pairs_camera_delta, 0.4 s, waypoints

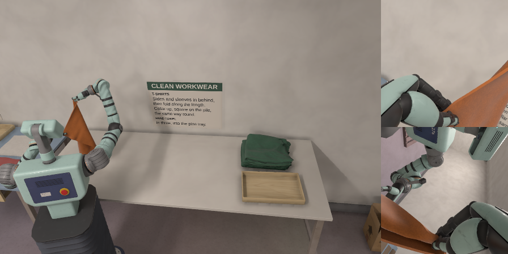R -736 -175 1891, -81 21 55, -44 40 -80, 0, tips 13 35 105, 18 41 105, 3 41 106. L -829 39 1964, 89 -10 45, 43 53 -73, 0, tips 13 -31 105, 18 -42 106, 3 -41 106. Base. Camera 1449, -6 -83 -55

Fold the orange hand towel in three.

R: position x=+6 y=-1 z=+7 rotation rx=-7.5 ry=+8.4 rz=+9.4 thumb thumb_x=+6 thumb_y=+41 thumb_z=-28 index index_x=-4 index_y=-27 index_z=-17 middle middle_x=+1 middle_y=-15 middle_z=-10 | L: position x=-18 y=-20 z=-3 rotation rx=+0.7 ry=-5.4 rz=+7.3 thumb thumb_x=+6 thumb_y=-44 thumb_z=-29 index index_x=-5 index_y=+29 index_z=-18 middle middle_x=+1 middle_y=+15 middle_z=-10 | base forward=+0 left=+0 turn_left=+0.0
